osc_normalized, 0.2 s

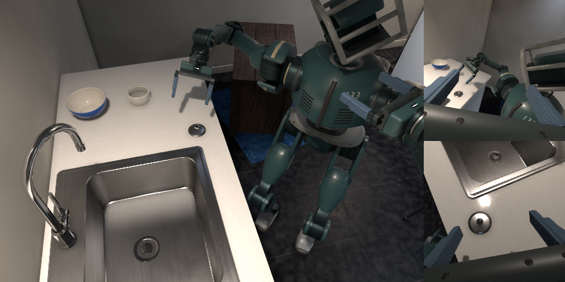R 278 -433 1046, 60 11 -79, 46 -85 24, 110. L 342 91 1369, -44 -90 -7, -90 44 3, 110. Camera 986 100 1835, -55 -35 -76, -53 85 0

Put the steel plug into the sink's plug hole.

[-0.027, 0.031, -0.110, 0.116, 0.000, 0.014, -1.00, 0.000, 0.000, 0.000, 0.000, 0.000, 0.000, -1.00]
